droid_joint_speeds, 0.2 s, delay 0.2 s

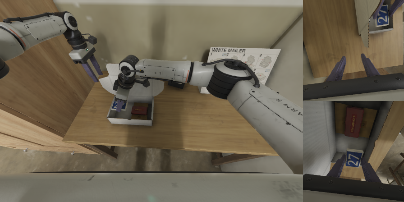R joints 82 -3 -93 70 -91 64 -15, 463 173 110, 1 37 -93, -100 5 1, 55. L joints 97 28 -108 40 111 -87 -83, 618 316 176, -4 -8 -100, -100 6 4, 55. Torso joints 399. Base. Head 0 53. Camera 145 1 560, 61 0 -80, 0 -100 0

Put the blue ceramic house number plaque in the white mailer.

[-0.17, -0.03, -0.09, -0.12, -0.09, -0.14, -0.09, 0.67, 0.00, -0.01, 0.00, -0.01, 0.00, 0.00, 0.00, 0.57, -0.001, 0.000, 0.000, 0.00, 0.00, 0.00]
